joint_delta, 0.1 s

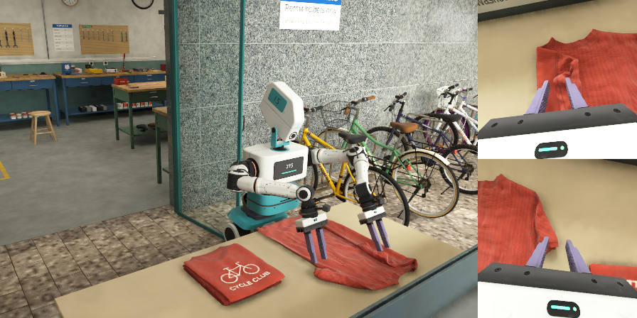R joints 106 41 -104 72 -88 72 31, 655 -300 894, 37 0 -93, 0 -100 0, 44. L joints 106 9 -118 64 -93 56 60, 694 64 848, 53 0 -85, 0 -100 0, 42. Torso joints 236. Base. Camera 1612 -1411 1741, -77 57 -30, 59 81 2

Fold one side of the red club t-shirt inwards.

L490499495499491490506500 B500500500
